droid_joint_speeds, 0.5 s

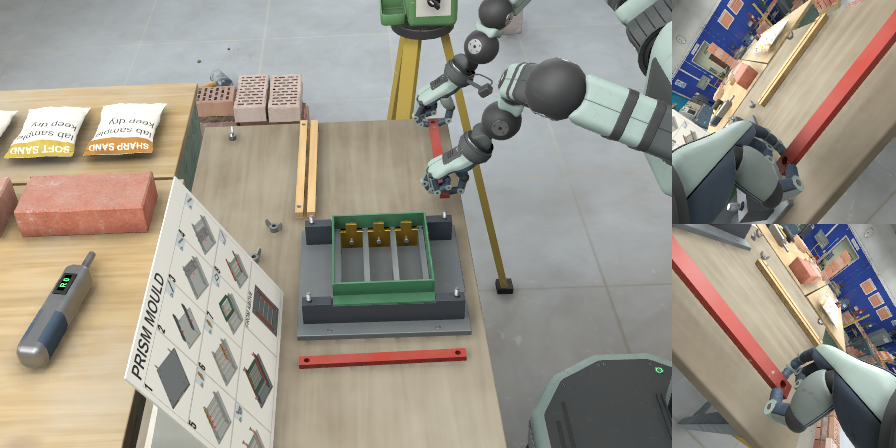R joints 138 57 22 120 33 19 -45, 485 -312 44, 0 -1 -100, 100 4 0, 7, tips 15 25 91, 16 52 92, 5 37 53, -8 35 48. L joints 113 -8 63 97 64 17 12, 483 -65 44, 0 0 -100, -100 5 0, 7, tips 15 -25 91, 15 -52 92, 5 -37 54, -8 -34 48. Torso joints 721. Base. Camera 630 1284 1065, 4 -78 -63, -100 -1 -5

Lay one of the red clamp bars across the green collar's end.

[0.13, -0.25, 0.22, -0.18, 0.02, -0.50, -0.11, 1.00, 0.000, 0.000, 0.000, 0.000, 0.000, 0.000, 0.000, 0.002, -0.002, 0.000, 0.002, -0.002, 0.45, 0.08, 0.07, 0.31, 0.20, -0.40, 0.55, 1.00, 0.000, 0.000, 0.000, 0.000, 0.000, 0.000, 0.000, -0.002, -0.001, 0.000, 0.000, 0.000, -0.002, 0.000, 0.000, 0.000]
